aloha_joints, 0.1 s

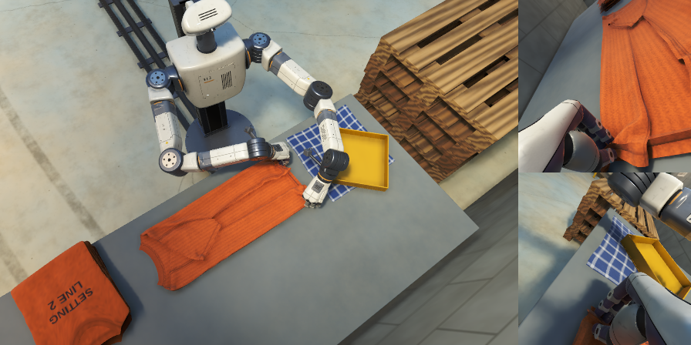R joints 80 16 -70 88 94 -72 -24, 507 87 818, 1 1 -100, -4 100 1, 7, tips 15 30 125, 21 54 126, 4 51 126, -13 48 122, -27 50 110. L joints 86 21 -71 48 98 -71 -39, 722 110 818, 0 0 -100, -46 89 0, 3, tips 15 -34 126, 21 -51 126, 4 -51 126, -12 -48 121, -28 -49 110. Torso joints 475. Base. Camera 991 -268 2006, -35 20 -91, 45 89 2
[1.501, 0.360, -1.237, 0.833, 1.713, -1.240, -0.683, 0.03, 0.015, -0.034, 0.126, 0.021, -0.051, 0.126, 0.004, -0.051, 0.126, -0.012, -0.048, 0.121, -0.028, -0.049, 0.110, 1.400, 0.273, -1.227, 1.534, 1.641, -1.255, -0.413, 0.07, 0.015, 0.030, 0.125, 0.021, 0.054, 0.126, 0.004, 0.051, 0.126, -0.013, 0.048, 0.122, -0.027, 0.050, 0.110, 0.475, 0.000, 0.000, 0.000]

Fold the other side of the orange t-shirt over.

[1.497, 0.354, -1.239, 0.819, 1.712, -1.239, -0.692, 0.00, 0.016, -0.050, 0.121, 0.020, -0.043, 0.123, 0.005, -0.047, 0.124, -0.012, -0.048, 0.122, -0.028, -0.049, 0.110, 1.393, 0.273, -1.229, 1.528, 1.641, -1.253, -0.419, 0.00, 0.016, 0.036, 0.124, 0.021, 0.048, 0.125, 0.004, 0.047, 0.125, -0.013, 0.048, 0.122, -0.027, 0.049, 0.109, 0.474, 0.000, 0.000, 0.000]
